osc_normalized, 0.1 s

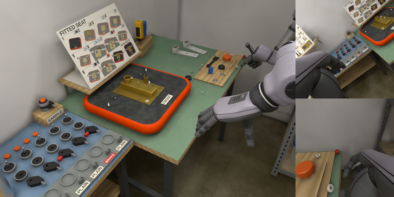R -82 -491 28, 38 -46 -80, -86 -49 -13, 13, tips 15 27 108, 23 66 110, 5 44 74, -11 40 66, -27 38 59. L 475 324 399, 6 6 -100, -74 67 0, 96, tips 15 12 123, 26 -105 124, 5 -106 125, -16 -106 122, -40 -102 103. Base. Camera 755 751 893, -16 -77 -62, -97 22 -3

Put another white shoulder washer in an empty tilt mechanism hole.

[0.000, 0.000, 0.000, 0.000, 0.000, 0.000, 0.73, 0.000, 0.000, 0.000, 0.000, 0.000, 0.000, 0.000, 0.000, 0.000, 0.000, 0.000, 0.000, 0.000, 0.000, 0.000, 0.000, 0.000, 0.000, 0.000, 0.000, 0.000, -1.00, 0.000, 0.000, 0.000, 0.000, 0.000, 0.000, 0.000, 0.000, 0.000, 0.000, 0.000, 0.000, 0.000, 0.000, 0.000, 0.000, 0.000, 0.000]
